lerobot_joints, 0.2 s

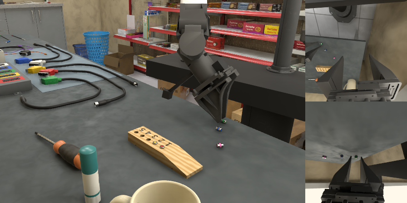R joints 37 26 118 12 52 -54, 332 2 17, -11 69 -72, -99 -17 0, 26. L joints 12 3 102 71 89 15, 315 232 172, 7 -4 -100, -5 100 -4, 75. Camera 900 324 317, -66 -65 -38, -70 72 0
{"right_j1.pos": 37.1, "right_j2.pos": 25.6, "right_j3.pos": 118.0, "right_j4.pos": 12.0, "right_j5.pos": 51.8, "right_j6.pos": -53.9, "right_grip.pos": 35, "left_j1.pos": 11.8, "left_j2.pos": 3.3, "left_j3.pos": 101.7, "left_j4.pos": 70.7, "left_j5.pos": 88.7, "left_j6.pos": 14.8, "left_grip.pos": 100}

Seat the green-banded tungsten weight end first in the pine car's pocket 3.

{"right_j1.pos": 37.0, "right_j2.pos": 25.8, "right_j3.pos": 118.0, "right_j4.pos": 11.5, "right_j5.pos": 51.5, "right_j6.pos": -53.8, "right_grip.pos": 35, "left_j1.pos": 11.8, "left_j2.pos": 3.3, "left_j3.pos": 101.7, "left_j4.pos": 70.7, "left_j5.pos": 88.7, "left_j6.pos": 14.8, "left_grip.pos": 100}
